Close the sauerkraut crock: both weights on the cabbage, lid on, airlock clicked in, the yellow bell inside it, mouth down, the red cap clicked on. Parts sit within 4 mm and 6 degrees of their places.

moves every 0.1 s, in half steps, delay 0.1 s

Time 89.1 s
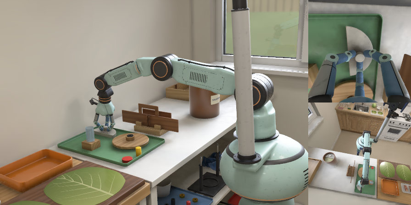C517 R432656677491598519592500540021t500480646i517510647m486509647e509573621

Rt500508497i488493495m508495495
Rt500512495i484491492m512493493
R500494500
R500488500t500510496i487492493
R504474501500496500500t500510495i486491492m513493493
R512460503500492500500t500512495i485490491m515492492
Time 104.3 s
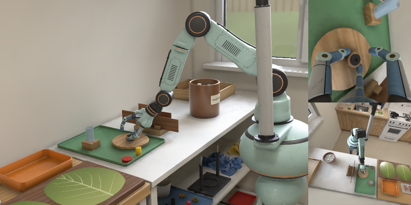C517 R462654644430570513482465592052t500466646i529517647m470517647e544532630

Rt500504499i494497498m506496498
Rt500508497i490494496m512493496
Rt500515495i482490492m519489492
Rm518489492
Rt500515496i489494496m518487492
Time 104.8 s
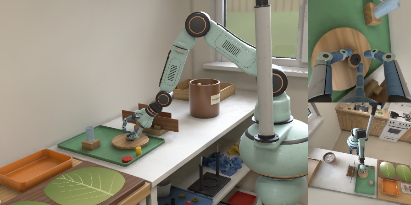C517 R462654644430570513482465592032t500471645i512507640m477517645e544532630

Rt500515496m517484492
Rt500515495m516482491
hold
hold
R502494501
R502488501503502499500m515480491
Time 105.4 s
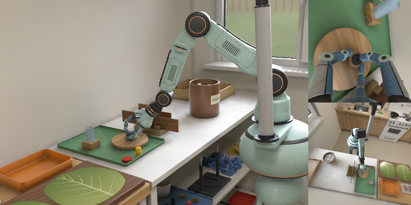C517 R462653644430570513482465592027t500472646i507504638m478518646e544532630

R501474503
R505462504500502500500
R510444508
R513430511500502500500m514479490
R516414515500504500500
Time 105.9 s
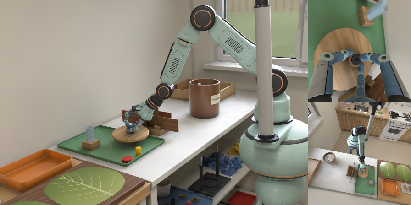C517 R464644646430570514483465592027t500472646i507504638m478518646e549526629

R519404518500504500500
R522400520500504500500
R523398522500506500500m514478490
R528402526500508500500
R533414530501508498500
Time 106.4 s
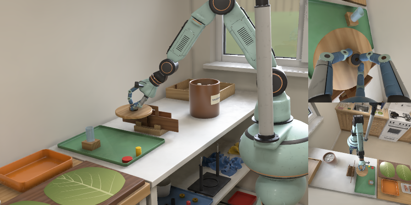C517 R470615652431570518488465593027t500471646i507504638m477516646e572508626

R542426540500510500500
R549442550500512500500
R559458558500516500500m513479490
R567472565500518500500
R574484573501522498500
